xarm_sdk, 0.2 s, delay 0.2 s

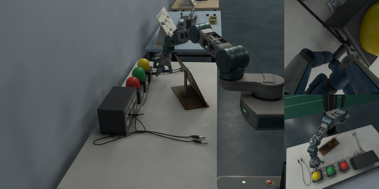R 595 -536 51, 37 -24 -90, -7 -97 23, 0, tips 0 -10 158, -24 0 99, 0 9 154, -21 0 125. Base. Camera 483 1365 833, 10 -89 -44, -99 -9 -6
arm.set_servo_cartesian([595.2, -536.2, 50.6, 165.4, -22.3, 1.6])
arm.set_gripper_position(0)
arm.move_thumb(0.0, -9.6, 158.2)
arm.move_index(-23.6, 0.0, 98.6)
arm.move_middle(0.0, 8.6, 153.7)
arm.move_ring(-21.2, 0.0, 124.7)
base.move(0.0, 0.0, 0.0)

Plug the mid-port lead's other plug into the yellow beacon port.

arm.set_servo_cartesian([616.8, -532.9, 57.1, 164.9, -23.0, 2.8])
arm.move_thumb(0.0, 1.7, 148.9)
arm.move_index(-23.7, 0.0, 98.8)
arm.move_middle(0.0, -6.1, 145.4)
arm.move_ring(-20.3, 0.0, 125.0)
base.move(-0.1, 0.0, 0.0)
